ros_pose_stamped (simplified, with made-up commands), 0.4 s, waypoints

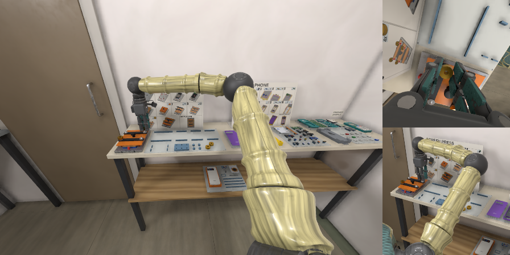R 827 -203 80, -1 0 -100, -88 47 1, 25. Base. Head -35 28. Camera 126 -52 433, 72 -50 -48, -57 -82 0
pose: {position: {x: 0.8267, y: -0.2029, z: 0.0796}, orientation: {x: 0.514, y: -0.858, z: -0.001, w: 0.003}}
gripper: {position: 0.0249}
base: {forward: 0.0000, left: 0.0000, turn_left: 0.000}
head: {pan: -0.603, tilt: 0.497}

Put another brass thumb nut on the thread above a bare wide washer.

pose: {position: {x: 0.8343, y: -0.1980, z: 0.0789}, orientation: {x: 0.527, y: -0.850, z: -0.002, w: -0.001}}
gripper: {position: 0.0152}
base: {forward: 0.0009, left: 0.0000, turn_left: 0.000}
